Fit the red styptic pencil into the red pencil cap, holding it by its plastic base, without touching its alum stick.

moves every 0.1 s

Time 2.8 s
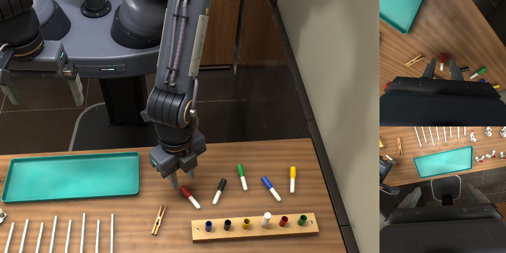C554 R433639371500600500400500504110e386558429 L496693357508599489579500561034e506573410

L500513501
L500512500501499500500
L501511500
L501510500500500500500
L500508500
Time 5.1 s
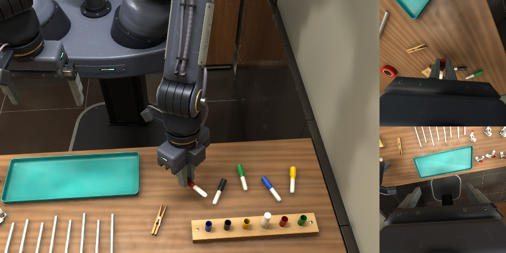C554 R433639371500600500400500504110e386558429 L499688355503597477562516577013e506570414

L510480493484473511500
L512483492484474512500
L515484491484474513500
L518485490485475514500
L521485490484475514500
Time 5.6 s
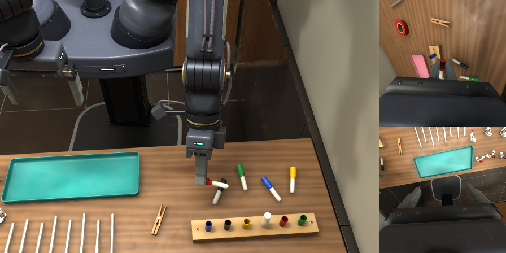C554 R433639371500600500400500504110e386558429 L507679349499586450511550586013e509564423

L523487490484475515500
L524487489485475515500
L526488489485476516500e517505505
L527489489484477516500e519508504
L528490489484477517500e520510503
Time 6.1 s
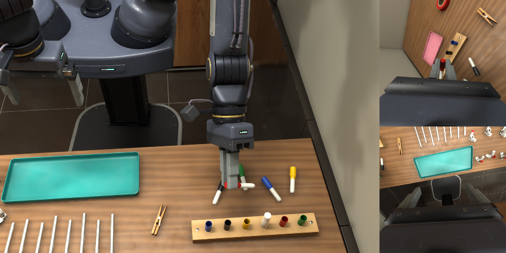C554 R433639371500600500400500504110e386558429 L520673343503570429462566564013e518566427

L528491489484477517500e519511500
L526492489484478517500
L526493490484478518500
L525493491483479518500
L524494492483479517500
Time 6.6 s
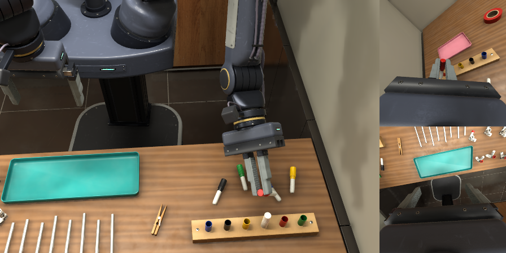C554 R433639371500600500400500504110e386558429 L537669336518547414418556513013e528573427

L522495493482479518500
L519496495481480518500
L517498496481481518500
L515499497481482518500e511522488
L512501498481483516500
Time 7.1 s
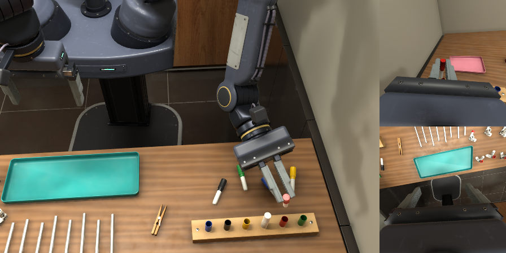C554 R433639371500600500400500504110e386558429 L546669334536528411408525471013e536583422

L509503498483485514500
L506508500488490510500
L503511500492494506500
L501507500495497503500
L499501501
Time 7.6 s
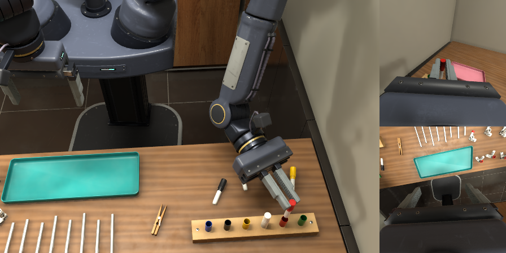C554 R433639371500600500400500504110e386558429 L550673333548516414412500452013e540595417

hold
hold
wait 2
L500503501
L501507500500500501500
L500510500
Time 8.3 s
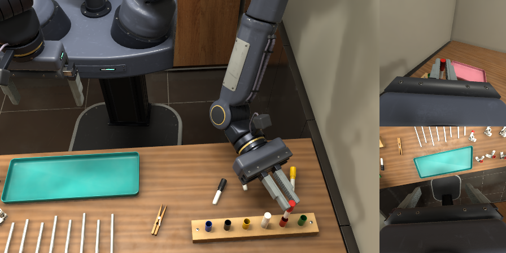C554 R433639371500600500400500504110e386558429 L550675333547516414412500452013e540596417

L499511501
L499512502
L499514501
L500514501
L500513501
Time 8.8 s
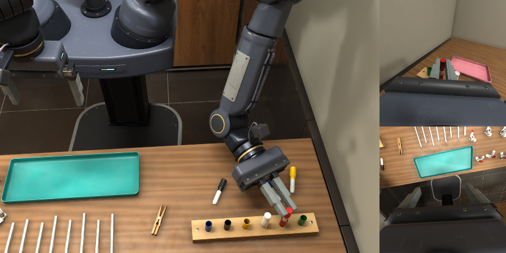C554 R433639371500600500400500504110e386558429 L550682333547517414412500452013e542603414

L499511501501500500500
L499509501
L499508501
L499510500501500501500
L499511500
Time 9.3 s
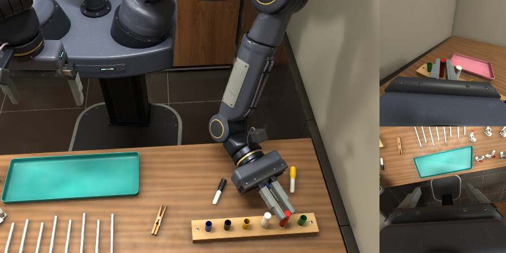C554 R433639371500600500400500504110e386558429 L550686333548516414413500452013e543607412

L500510500503500502500
hold
hold
L499503501501500501500
L499499501500500500500
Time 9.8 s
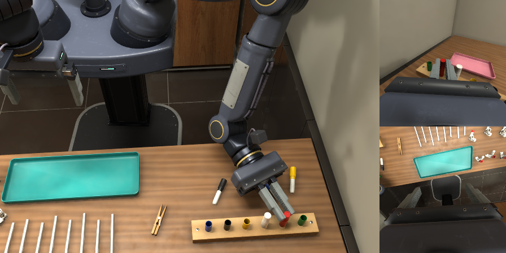C554 R433639371500600500400500504110e386558429 L550687333548516414413500451013e543608412

L499497501
hold
hold
hold
L499497501500501500511
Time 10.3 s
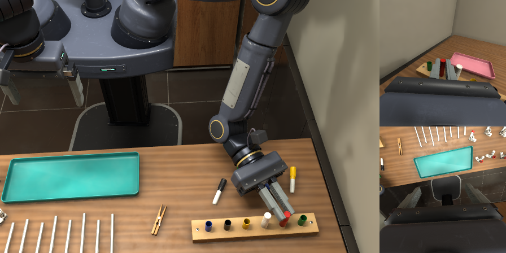C554 R433639371500600500400500504110e386558429 L550687333548517414413500451013e543607413

hold
hold
hold
hold
hold
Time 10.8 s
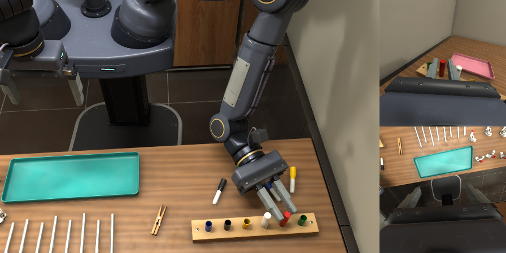C554 R433639371500600500400500504110e386558429 L550686333547517413412500452024e543606413

L498500502
L495495509e496494499
L490488517500499500536e497488503
L486479524e498481509
L485473527
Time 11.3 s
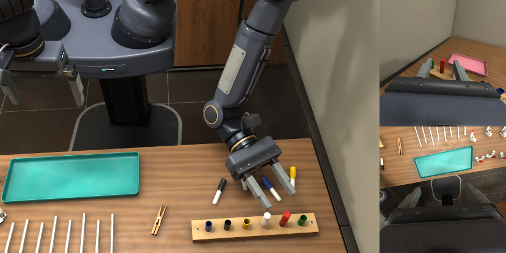C554 R433639371500600500400500504110e386558429 L546680341548517414413500451059e542601415

L484469526
L488472522
L493484512
hold
hold
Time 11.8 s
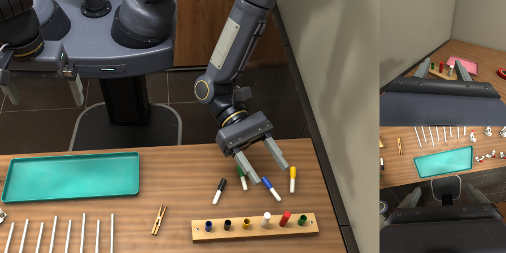C554 R433639371500600500400500504110e386558429 L542671348548517414413500451060e540591421

hold
L499498501
hold
hold
hold
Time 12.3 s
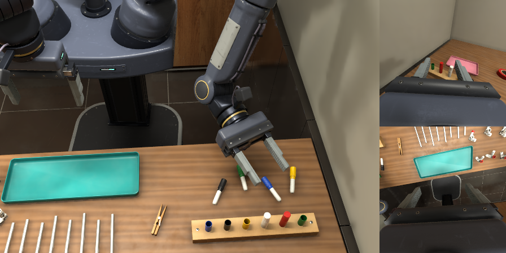C554 R433639371500600500400500504110e386558429 L542671348548517414413500451060e540591421

hold
hold
hold
hold
hold
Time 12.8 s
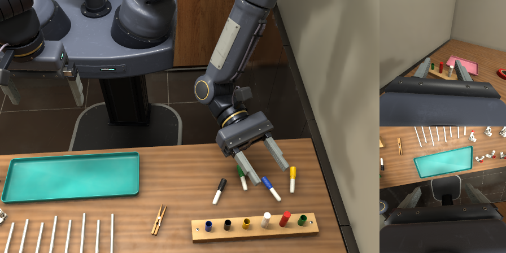C554 R433639371500600500400500504110e386558429 L542671348548517414413500451060e540591421

done
